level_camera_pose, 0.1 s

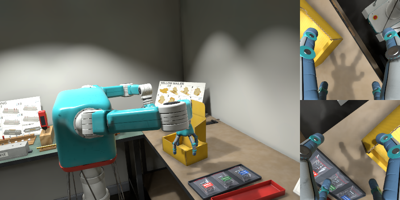R 127 522 1022, 0 100 -1, 87 0 48, 111, tips 0 -62 123, 62 0 123, 0 62 123, -62 0 123. L -23 499 1295, 14 94 -30, -89 -1 -45, 126, tips 0 73 123, 73 0 123, 0 -73 123, -73 0 123. Base. Camera 1461, -2 26 97, 100 8 0
R532631505500600499587500548111t500500500i500500500m500500500r500500500 L494625574514594470411499455126t500500500i500500500m500500500r500500500 B500500500

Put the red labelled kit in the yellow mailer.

R535631499500600499594501534111m500499500
